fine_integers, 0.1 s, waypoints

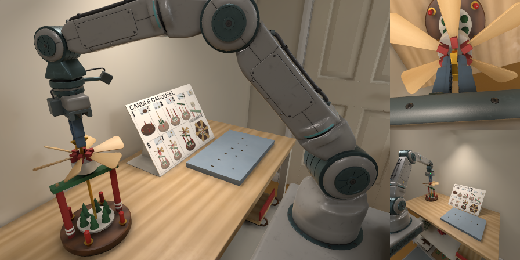R 596 267 283, 1 1 -100, -97 24 -1, 8. Base. Camera 58 556 544, 51 -76 -40, -83 -56 -1
59555,26652,28342,-19322,24621,-3,756,0,0,0

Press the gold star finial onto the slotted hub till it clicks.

59562,26648,28311,-19903,24215,45,2556,6,1,-6
